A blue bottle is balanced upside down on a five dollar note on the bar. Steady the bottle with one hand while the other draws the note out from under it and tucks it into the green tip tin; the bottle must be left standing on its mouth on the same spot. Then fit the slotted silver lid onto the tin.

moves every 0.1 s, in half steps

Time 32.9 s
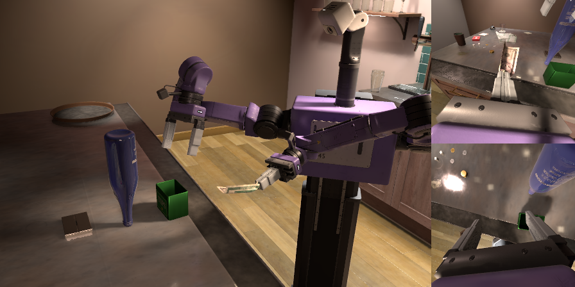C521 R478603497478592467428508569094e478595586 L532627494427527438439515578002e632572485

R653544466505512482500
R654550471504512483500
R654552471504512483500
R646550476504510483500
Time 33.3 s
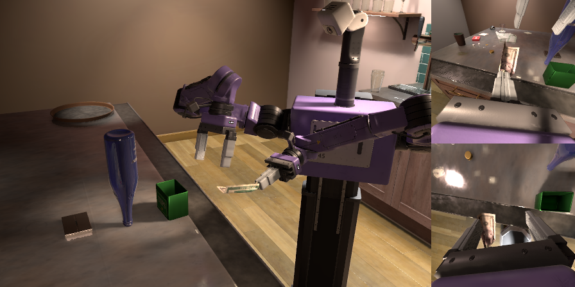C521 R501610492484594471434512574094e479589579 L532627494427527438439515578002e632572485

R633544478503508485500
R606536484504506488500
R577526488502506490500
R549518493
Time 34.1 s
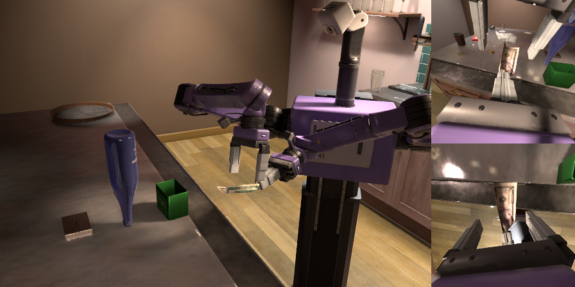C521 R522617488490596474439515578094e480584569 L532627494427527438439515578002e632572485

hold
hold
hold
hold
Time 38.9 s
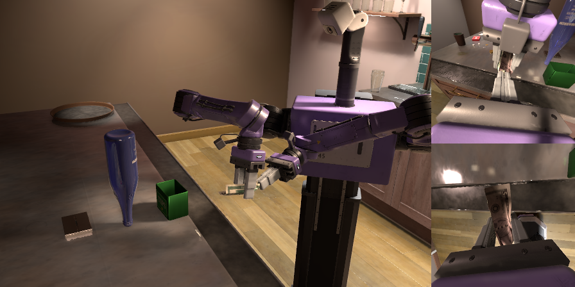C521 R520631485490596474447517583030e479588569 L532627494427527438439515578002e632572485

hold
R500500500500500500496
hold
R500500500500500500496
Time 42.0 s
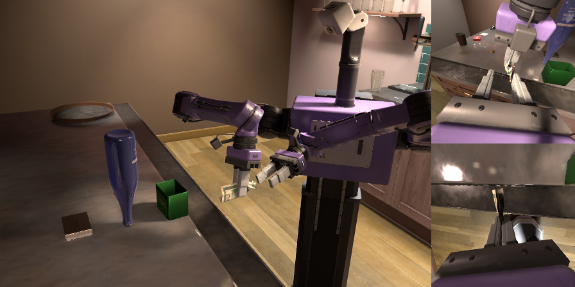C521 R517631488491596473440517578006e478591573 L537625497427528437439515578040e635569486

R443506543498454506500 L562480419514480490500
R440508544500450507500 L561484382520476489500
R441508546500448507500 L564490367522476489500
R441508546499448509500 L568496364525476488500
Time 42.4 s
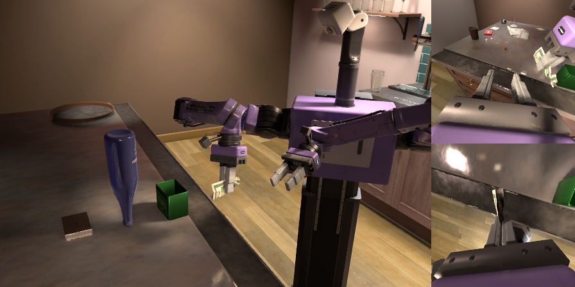C521 R508632494496595470421515560006e478600585 L546622483436537433431512572040e648569480

R440506551499448509500 L573500368527478490500
R440502551499448509500 L579504372529478491500
R442498552499448509500 L577506383526480494500
R443494550500448507500 L574508398525484496500
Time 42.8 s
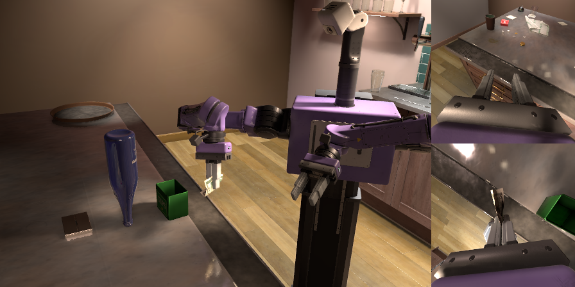C521 R499633502500595468408512536006e480611596 L557622463446550432424506565040e664574474

R444490551500448507500 L561508420521486498500
R443490550500448507500 L545506443516490499500
R440494548499448509500 L528504466
R437498544499448509500 L515502481
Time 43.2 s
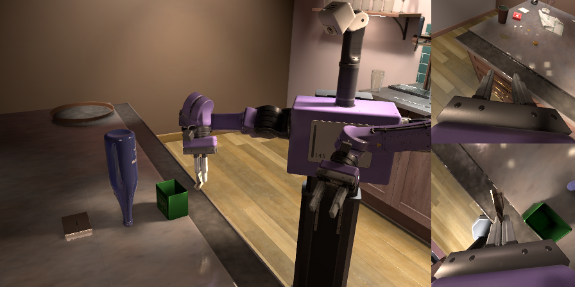C521 R490631510505595468401509510006e483617602 L565623452450557434420500560040e674578473

R435504540499448509500 L506500492
R433508536500448507500
R430512534500448507500
R428514533500448507500
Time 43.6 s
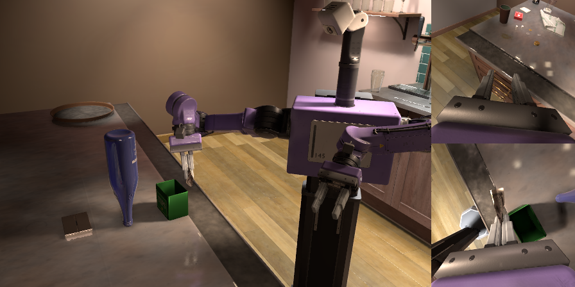C521 R480632516510595470402505482005e485619606 L566623451451557434420500560040e675578473

R432514531497450508500
R436514529497456508500
R450512523498464506500
R463508518499472504500
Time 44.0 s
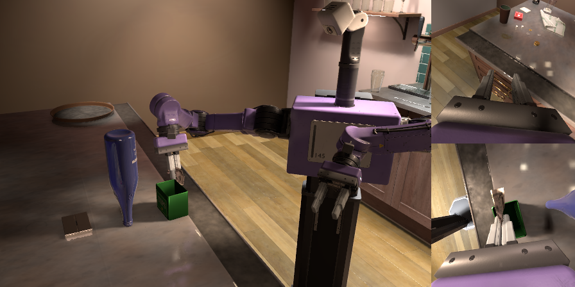C521 R470634520514595472409501459005e486618608 L566623451451557434420500560040e675578473

R478506511500482503500
R487502505
hold
hold
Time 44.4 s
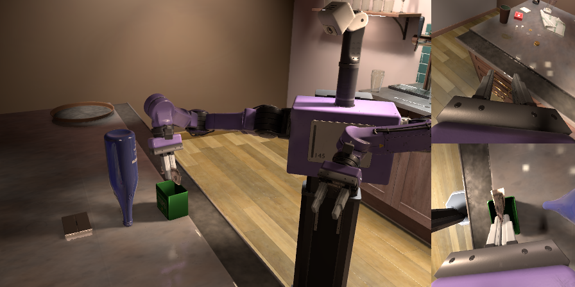C521 R467635522515595473412500452005e486618608 L566623451451557434420500560040e674578473

hold
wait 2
R501508498
R502518497
R503534495
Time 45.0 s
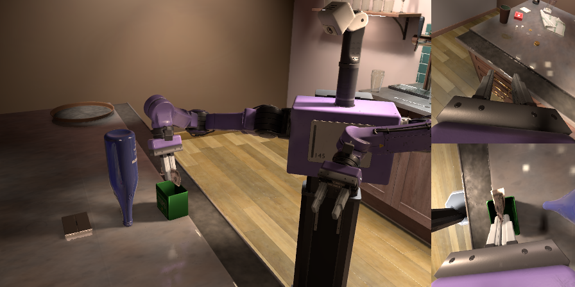C521 R467637522515595473412500452005e486618608 L566623451451557434420500560040e674578473

R503548495
R505558493
R506564495
R505566493
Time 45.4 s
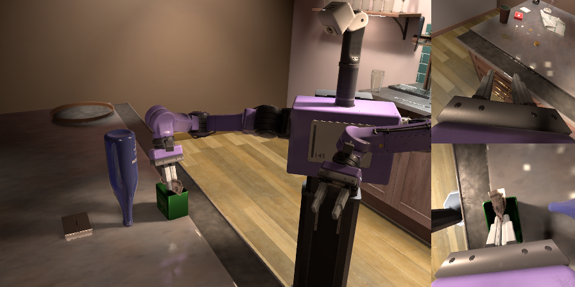C521 R468645521515595473412500452005e487620610 L566623451451557434420500560040e674578473

R505566493
R505566493
R505564493
R505552493
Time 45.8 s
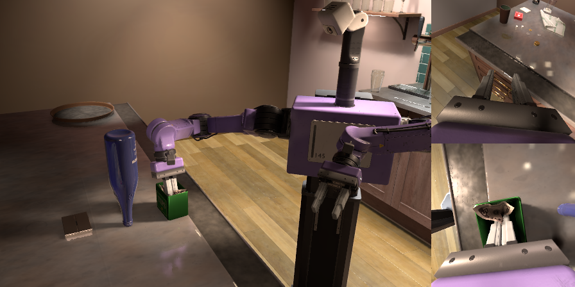C521 R468655520515595473412500452005e488622611 L566623451451557434420500560040e674578473

R503540495
R502524497
hold
hold
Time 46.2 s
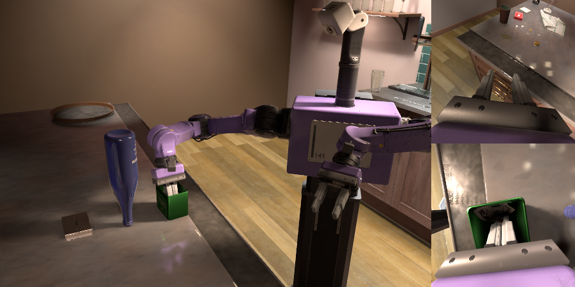C521 R469659519515595473412500452005e489623611 L566623451451557434420500560040e674578473

hold
hold
R500500500500500500515
hold
hold
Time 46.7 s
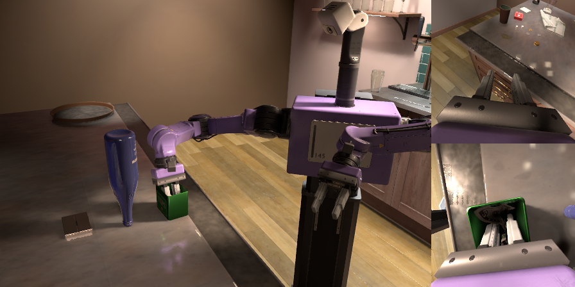C521 R469660519515595473412500452020e489623611 L566623451451557434420500560040e674578473

hold
R502494501
R500484503
R499464504
R497442505
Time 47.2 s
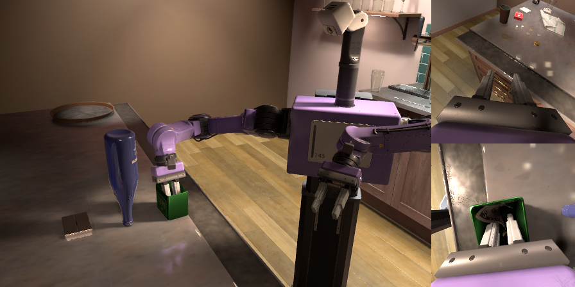C521 R469657519515595473412500452020e489623611 L566623451451557434420500560040e674578473

R495422507
R495408507
R496404509
R496402509
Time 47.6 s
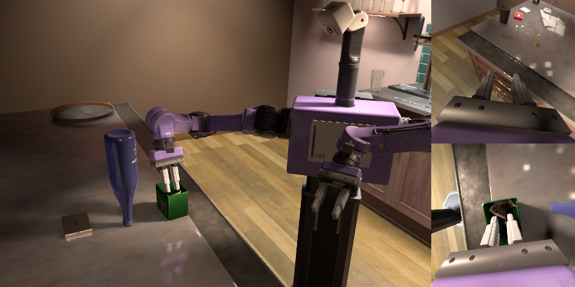C521 R468643521515595473412500452020e487620610 L566623451451557434420500560040e674578473

R497414508
R498432506
R499456504
hold
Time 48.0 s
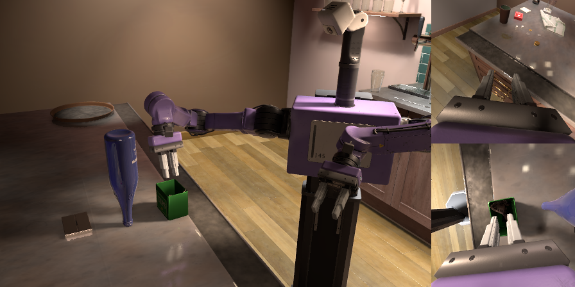C521 R467633522515595473412500452020e485617608 L566623451451557434420500560040e674578473

hold
R500496500
hold
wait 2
R492498504499502502500
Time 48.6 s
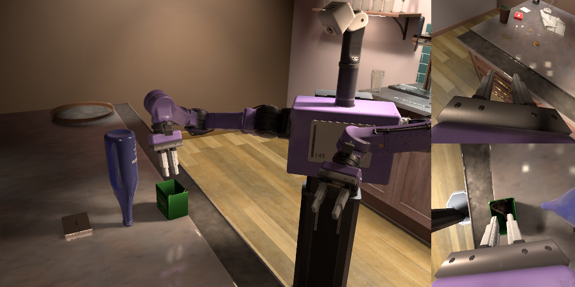C521 R467632522515595473412500452020e485616607 L566623451451557434420500560040e674578473

R480496511497506500497
R460492523494514501500
R440488536490522500500
R416484551484530501500
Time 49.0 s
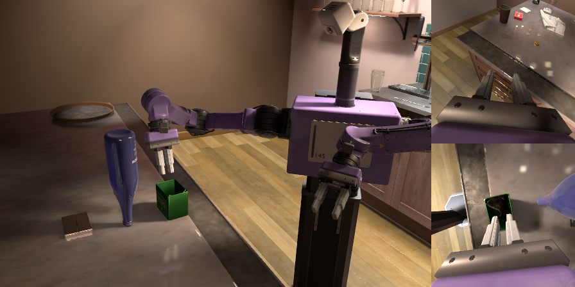C521 R463631524513594470410499457017e486617609 L566623451451557434420500560040e674578473

R394480560482536502497
R379480562482542502500
R372482557481544503500
R366488541479546502500
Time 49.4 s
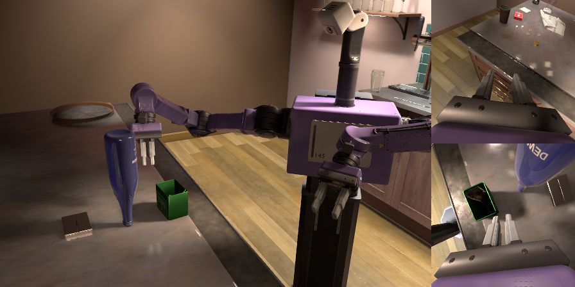C521 R446628533505591459403495476014e488620612 L566623451451557434420500560040e675578473

R365496525479546502496
R360504505479548502500
R360512487479548502500
R356518468478548504500
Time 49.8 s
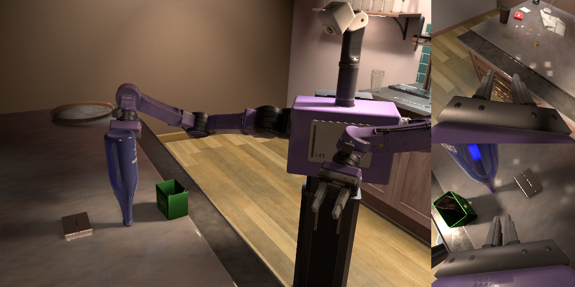C521 R425628536494586449400493501010e487621609 L566623451451557434420500560040e675578473

R358524455478546504500
R360532441479548505500
R367538432479548505496
R377546424478548504500
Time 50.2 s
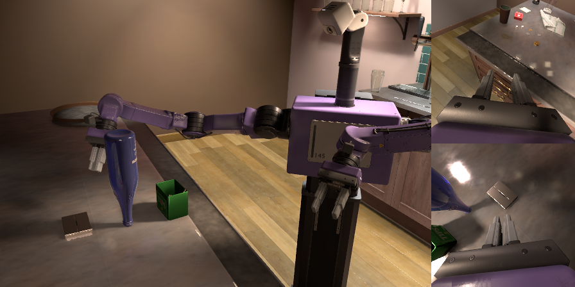C521 R404633528480580443404494526010e482618601 L566623451451557434420500560040e675578473

R389552418478548504490
R407562410478548504500
R423570407479546505500
R441570413479542505500
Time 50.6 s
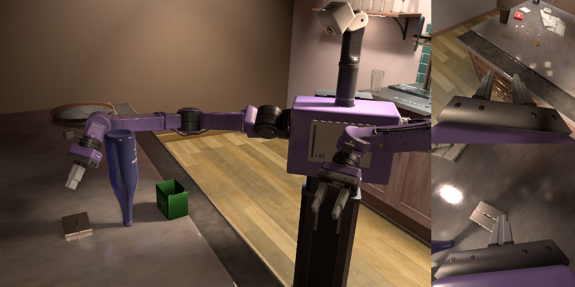C521 R388642515465573442413497549000e479609592 L566623451451557434420500560040e674578473

R458564424482536505500
R471550441485528504500
R483536459490520503500
R491522474
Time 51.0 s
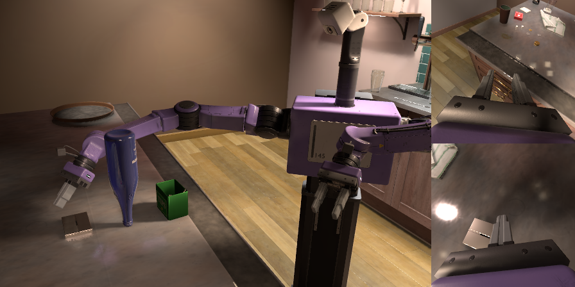C521 R382651505454568443422500563000e477603583 L566623451451557434420500560040e674578473

hold
hold
hold
hold
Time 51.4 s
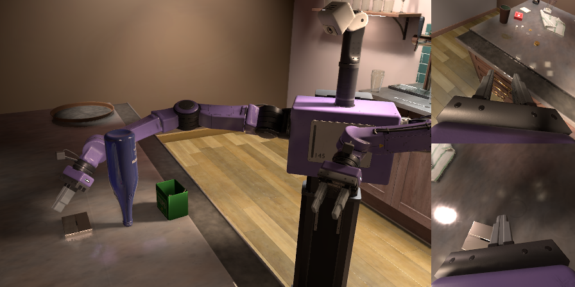C521 R382652504452567443423500564000e477602581 L566623451451557434420500560040e674578473

R494506498
R486512495
R479526492
R475538487
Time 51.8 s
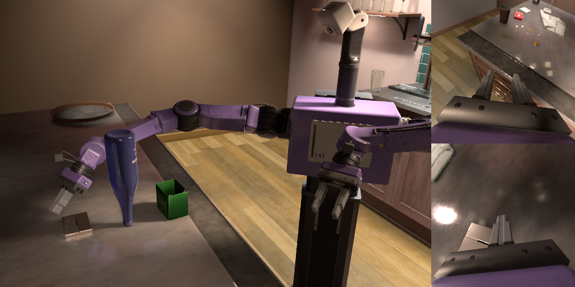C521 R380654503452567443423500564000e477602578 L566623451451557434420500560040e674578473

R480544491
R490542498
R506530509
R518514520
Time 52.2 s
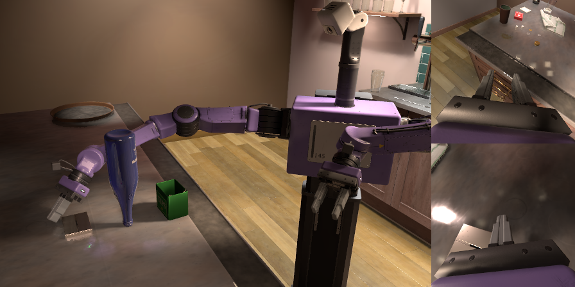C521 R378660503452567443423500564000e477604572 L566623451451557434420500560040e675578473

R526506526
R530500526
R533502526
R533502526
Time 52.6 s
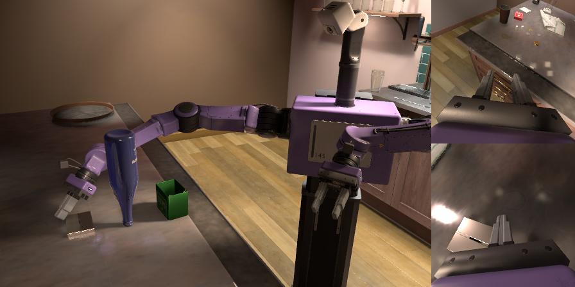C521 R383661507452567443424500564000e477604582 L566623451451557434420500560040e674578473

R533502526
R532502525
R527502524
R524502522
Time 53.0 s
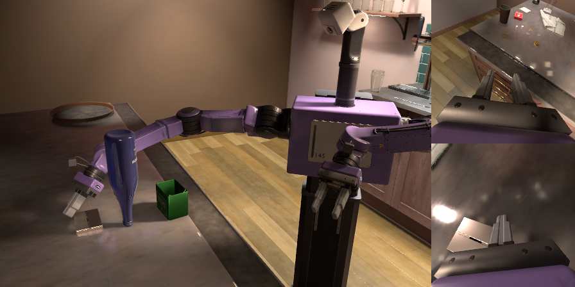C521 R387661510452567443423500564000e479612592 L566623451451557434420500560040e675578473

hold
hold
hold
R500502503
hold
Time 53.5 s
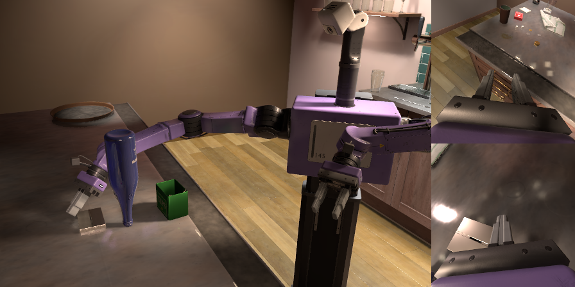C521 R389661512452567443423500564000e480615596 L566623451451557434420500560040e674578473

hold
R505502511
R509502519
R517502531
R523502540
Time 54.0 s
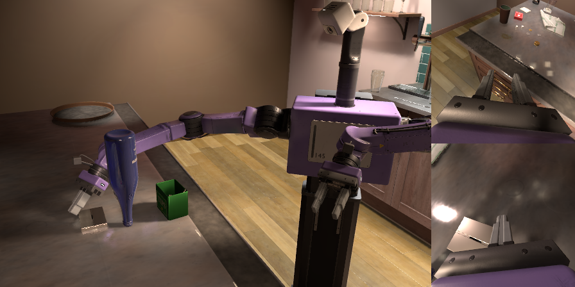C521 R390661513452567443423500564000e481617598 L566623451451557434420500560040e674578473

R526502547
R526502550
R528502551
R526500550
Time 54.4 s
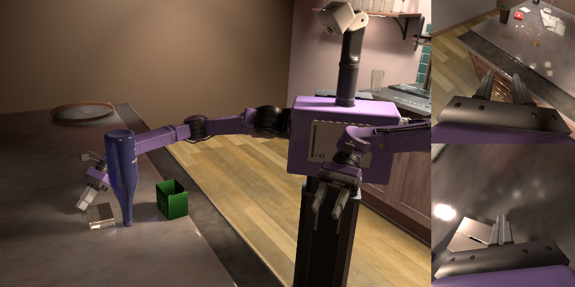C521 R394661521452567443423500564000e485623606 L566623451451557434420500560040e674578473

R525500544
R521500537
R514502525
hold
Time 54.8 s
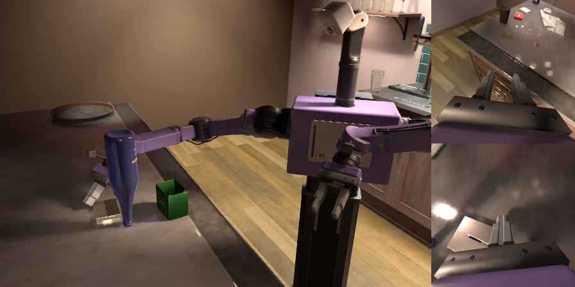C521 R398661527452567443423500564000e489626611 L566623451451557434420500560040e674578473

hold
hold
hold
R500490500
R500480500500498500510
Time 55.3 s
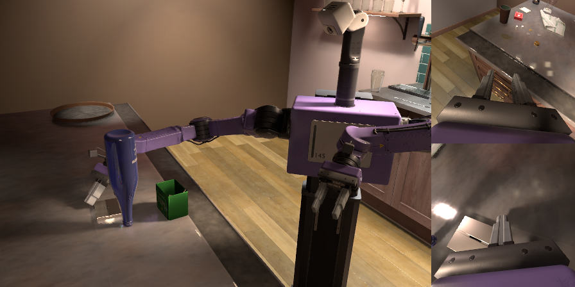C521 R398661528452567443423500564000e490626612 L566623451451557434420500560040e674578473

R504466498503492500508
R512460494503482500510
R520466492506470499500
R529478491508458499517
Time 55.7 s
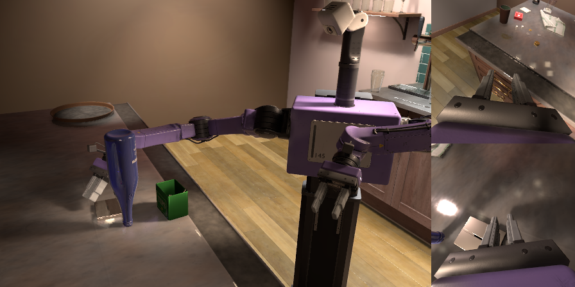C521 R399656527455568442420499560020e489625611 L566623451451557434420500560040e674578473

R531488490511452498500
R533492491511448498512
R535494492510448497500
R535494492508446499513
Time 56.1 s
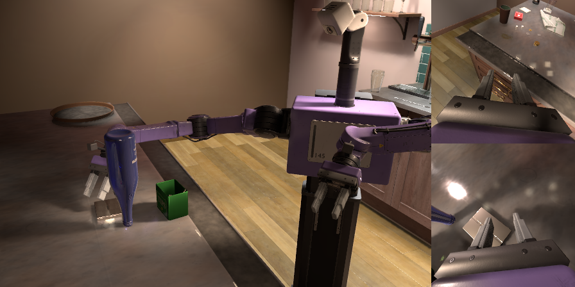C521 R404654526473572436407497536044e487622609 L566623451451557434420500560040e674578473

R536494491508446499500
R535494492510446500512
R536494494511448498500
R535494495511448498513
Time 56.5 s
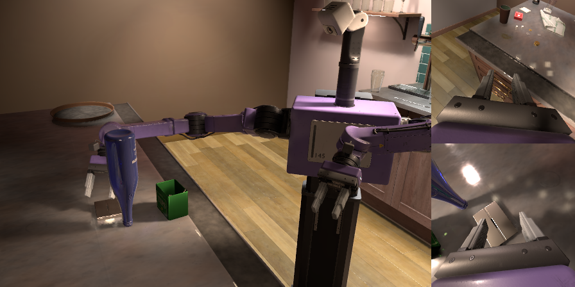C521 R409653525492575435400497508069e484618605 L566623451451557434420500560040e674578473

R535494495511448498500
R535494495511448498509
R532494496510450497500
R527494497508456499503
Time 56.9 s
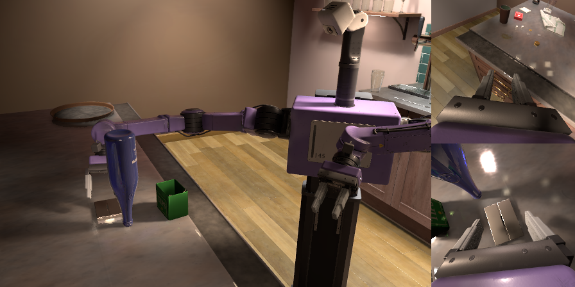C521 R415652524511579440402499481091e481613599 L566623451451557434420500560040e674578473

R521496498506466499500
R516498499506476499500
hold
hold
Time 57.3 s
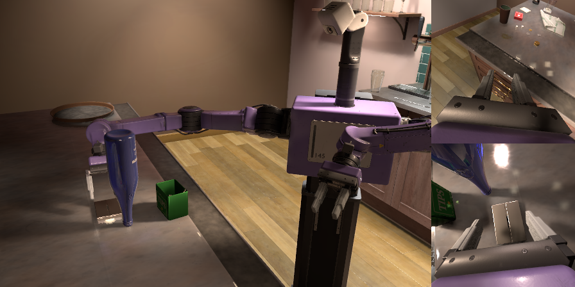C521 R417652524520581445406500466094e480610595 L566623451451557434420500560040e674578473

hold
hold
hold
R498508496
R497518490
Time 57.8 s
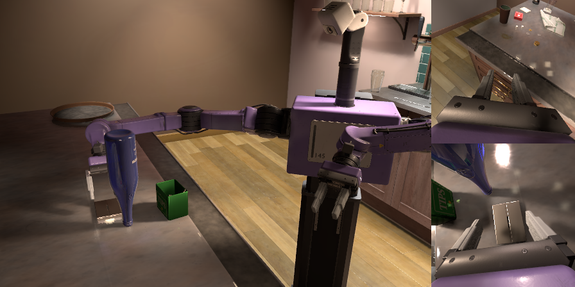C521 R417652523521581445406500465094e479610595 L566623451451557434420500560040e674578473

R491536484
R492548480
R491550484
R494542491
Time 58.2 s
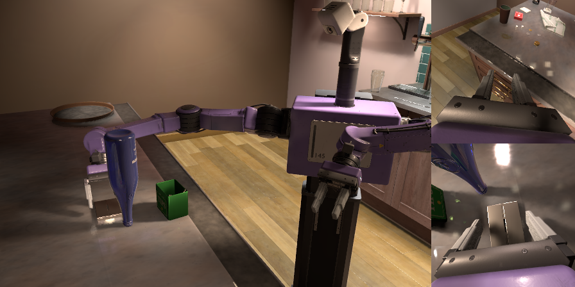C521 R416659521521581445406501465094e478609591 L566623451451557434420500560040e674578473

R497528498
hold
hold
R500500500500502500461
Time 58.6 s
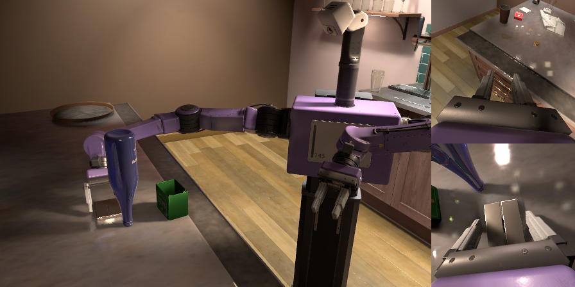C521 R416662521521581445406500465091e478608590 L566623451451557434420500560040e674578473

hold
hold
hold
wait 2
R504490501
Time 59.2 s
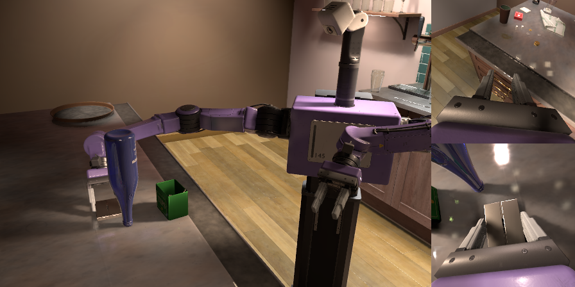C521 R416662521521581445406501466074e478609590 L566623451451557434420500560040e674578473

R510478502500498500500
R523462516
R538450534500496500500
R557446562500494500500
